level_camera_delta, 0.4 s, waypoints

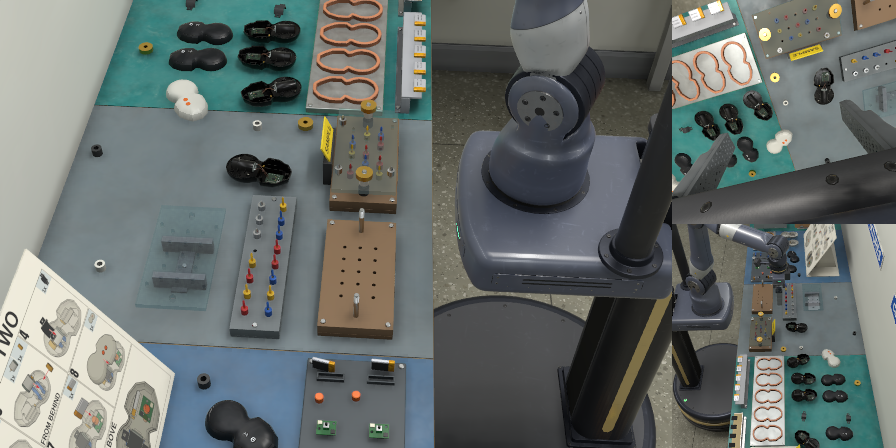R -44 746 1205, 0 100 0, -6 0 -100, 110. Base. Camera 1902, 0 74 67, 100 0 0

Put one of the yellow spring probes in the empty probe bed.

R502499499500500500500 B509496506
